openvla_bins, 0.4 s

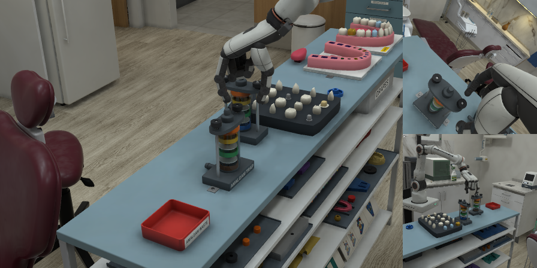R 105 -96 1474, 4 89 46, -94 -12 32, 36, tips 22 25 176, 34 108 178, 7 57 91, -14 58 93, -30 55 85. Base. Camera 802, -5 -89 -46

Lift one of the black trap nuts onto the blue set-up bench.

117 126 125 131 160 144 66 128 128 128 128 128 128 128 128 128 128 128 128 128 128 128 128 128 128
